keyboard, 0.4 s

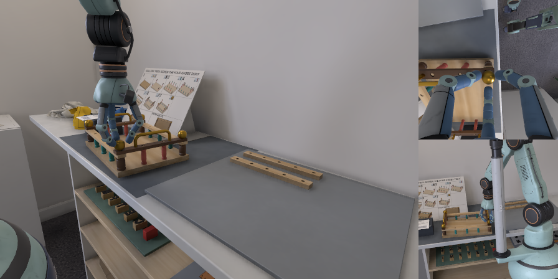R -221 181 574, -1 100 1, -99 0 -15, 30, tips 0 -23 146, 20 11 147, -20 12 146. Base. Camera 284, 1 30 96, 100 -3 0

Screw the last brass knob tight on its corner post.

> d1 f7 q48
